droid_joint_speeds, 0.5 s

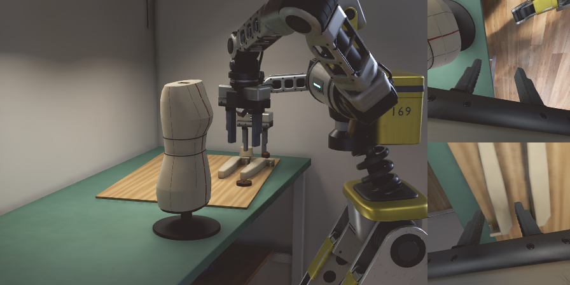R joints 102 120 -108 120 -99 87 -66, 208 -504 89, 0 0 -100, 92 -40 0, 52. L joints 141 37 -120 129 -56 71 -57, 303 126 248, 0 0 -100, -75 67 0, 56. Torso joints 380. Base. Camera 428 1486 524, -4 -98 -20, -100 4 0

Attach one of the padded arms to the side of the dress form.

[-0.02, -0.06, -0.28, -0.09, -0.12, -0.28, 0.02, 0.53, 0.01, 0.00, 0.01, 0.00, 0.01, 0.01, 0.00, 0.49, -0.004, 0.000, 0.000, 0.000]
